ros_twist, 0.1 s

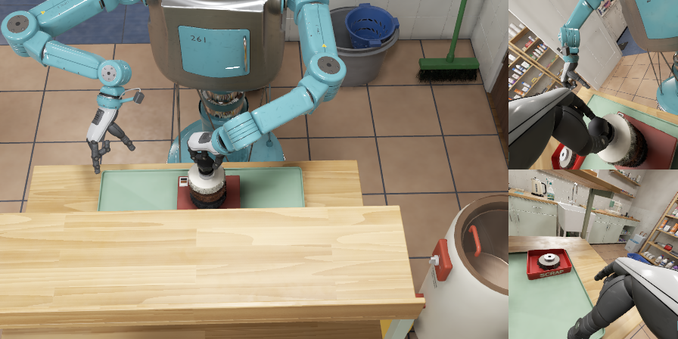R 505 -229 139, 29 31 -91, 72 -69 0, 66, tips 15 -8 124, 15 101 125, 6 43 74. L 540 18 197, 0 0 -100, 31 95 -1, 21, tips 16 -23 124, 15 -72 125, 6 -45 63. Base. Camera 1506 192 1572, -57 -3 -82, -7 100 1

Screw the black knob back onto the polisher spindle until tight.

right_twist: {linear: {x: 0.000, y: 0.000, z: 0.000}, angular: {x: 0.00, y: 0.00, z: 0.00}}
right_gripper: {position: 0.066}
right_thumb: {thumb_x: 0.000, thumb_y: 0.000, thumb_z: 0.000}
right_index: {index_x: 0.000, index_y: 0.000, index_z: 0.000}
right_middle: {middle_x: 0.000, middle_y: 0.000, middle_z: 0.000}
left_twist: {linear: {x: -0.008, y: -0.001, z: 0.007}, angular: {x: -0.03, y: -0.05, z: -0.58}}
left_gripper: {position: 0.023}
left_thumb: {thumb_x: 0.001, thumb_y: 0.023, thumb_z: 0.001}
left_index: {index_x: 0.001, index_y: -0.020, index_z: 0.000}
left_middle: {middle_x: 0.000, middle_y: 0.000, middle_z: 0.000}
cmd_vel: {linear: {x: 0.000, y: 0.000}, angular: {z: 0.00}}
